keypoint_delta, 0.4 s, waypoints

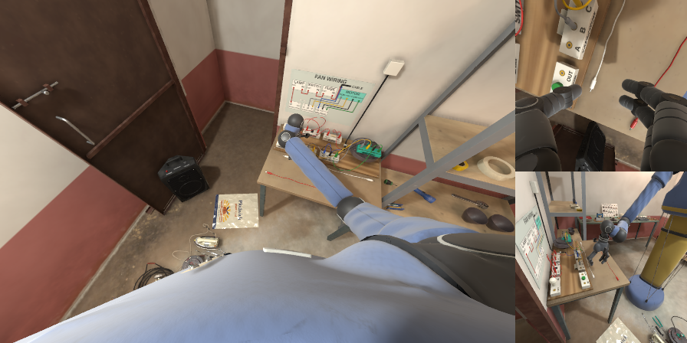R 214 836 683, 12 99 12, -4 13 -99, 65, tips 0 -44 171, 15 44 174, -15 43 173. Base. Camera 1734, 0 85 53, 100 0 0

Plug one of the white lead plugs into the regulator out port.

R490544519501514469446491470t500499500i500500500m500500499 B500500500
